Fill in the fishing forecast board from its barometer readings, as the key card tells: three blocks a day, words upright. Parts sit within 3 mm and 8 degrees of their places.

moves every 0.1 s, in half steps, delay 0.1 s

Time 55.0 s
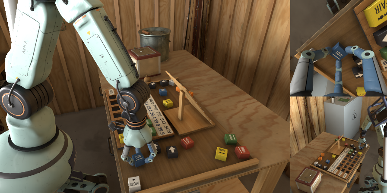C532 R490631368500600500578500563039t500472646i525514646m476513647e444498387

R501432543500528500500
R501450562500550500500
R505474577500568500500
R504492581500576502500
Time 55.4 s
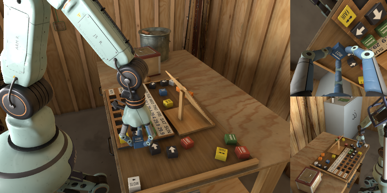C532 R490620376501600500589500545039t500472646i525514646m476513647e433493392

R505498583502580501500
R505500583502580500500
R505500583502578500500
R505502585502578500500
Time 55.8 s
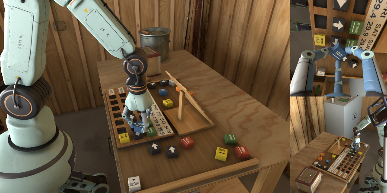C532 R491618396500600499598500482039t500472646i524514646m476513647e432492395

R505502583502578500500
R504502581502578500500
R504504580502576500500
R504508571502560500500
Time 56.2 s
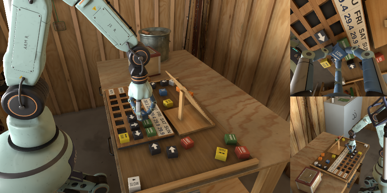C532 R492619412500600499577499436039t500472646i524514646m476513647e434493399

R503514559502542501500
R502518539502524501500
R501522520
R501518510
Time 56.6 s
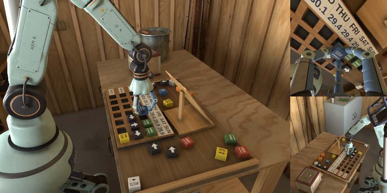C532 R493622426500600500551500414039t500472646i524514646m476513647e438495404

R500514502
R500508500
R500504500
hold
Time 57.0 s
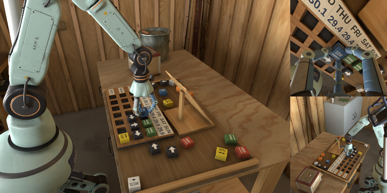C532 R493625426500600500551500414039t500472646i524514646m476513647e440497405

hold
hold
R500504498
R500510498
R500514500
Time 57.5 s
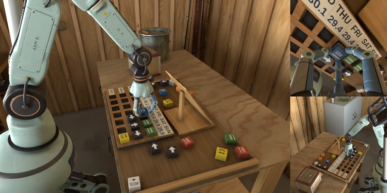C532 R493626426500600500551500414039t500472646i524514646m476513647e440497405

R500516500
R500516500
R500516500
R500514500
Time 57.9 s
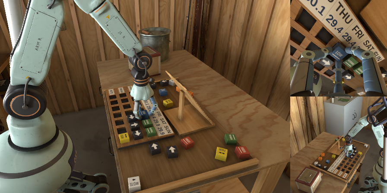C532 R493629426500600500551500414039t500472646i524514646m476513647e443498406

R498512500t500503499i496498499m505498498
R500508500t500501500i499499500m502499500
R500504500t500499500i501501500m499501500
Rt500497500i503502500m497502500
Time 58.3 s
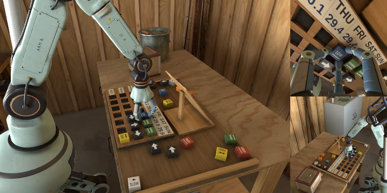C532 R493631426500600500551500414040t500472646i525514647m476513647e444499406

Rt500497500
hold
Rm498501500
hold
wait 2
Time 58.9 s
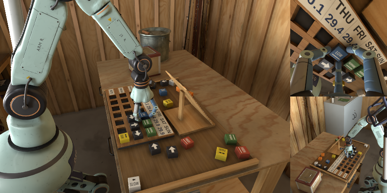C532 R493631426500600500551500414047t500469647i528516647m472516647e444499406

R500480498
R502460491
R510454465500504498500
R518456433500508500500t500497500i502501500m498501500
